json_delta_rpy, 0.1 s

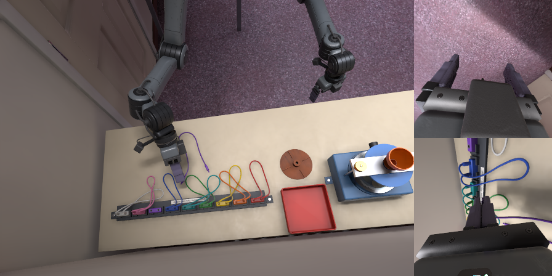R 554 -545 851, 69 -15 -70, -71 4 -71, 7. L 444 130 629, 0 0 -100, 0 -100 0, 94. Base. Camera 791 -454 1638, -37 5 -93, 43 89 -12

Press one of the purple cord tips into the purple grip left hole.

{"right": {"position": {"x": 2.2, "y": -11.2, "z": 2.1}, "rotation": {"roll": 7.7, "pitch": -0.6, "yaw": -9.7}, "grip": 0.00}}
